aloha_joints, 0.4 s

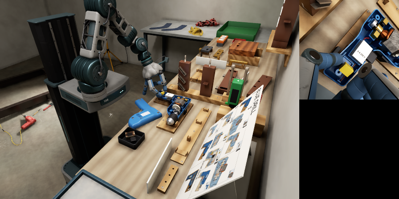R joints 32 -126 18 130 34 26 161, 353 220 67, 50 6 -87, 11 -99 0, 39, tips 0 -29 158, -24 0 99, 0 30 159, -124 0 138. Torso joints 577. Base. Camera 884 -538 624, -53 65 -55, 79 61 -3
[0.567, -2.201, 0.318, 2.264, 0.588, 0.453, 2.806, 0.25, 0.000, -0.029, 0.158, -0.024, 0.000, 0.099, 0.000, 0.030, 0.159, -0.124, 0.000, 0.138, 0.577, 0.000, 0.000, 0.000]

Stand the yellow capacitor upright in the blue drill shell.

[0.562, -2.199, 0.323, 2.257, 0.590, 0.456, 2.807, 0.26, 0.000, -0.031, 0.158, -0.024, 0.000, 0.099, 0.000, 0.030, 0.158, -0.124, 0.000, 0.138, 0.577, 0.000, 0.000, 0.000]
